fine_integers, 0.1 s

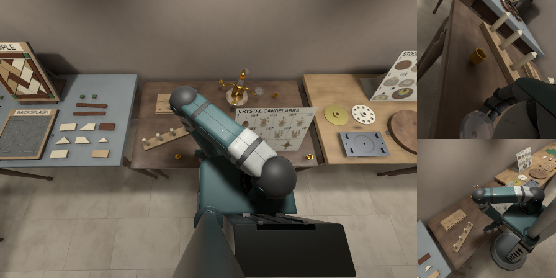R 246 208 28, 8 -6 -99, 58 81 0, 53, tips 15 8 125, 24 77 126, 6 75 125. Base. Head 0 69. Camera -4 173 988, 36 0 -93, 0 -100 0
24581,20840,2828,9324,28967,-545,5312,1516,784,12475,2362,7653,12570,640,7538,12500,0,0,0,-4,11998

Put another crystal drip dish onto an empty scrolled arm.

24563,20827,4027,9346,28935,-578,3597,1615,2251,12376,2362,7199,12464,640,6864,12404,20,0,-2,-4,11980
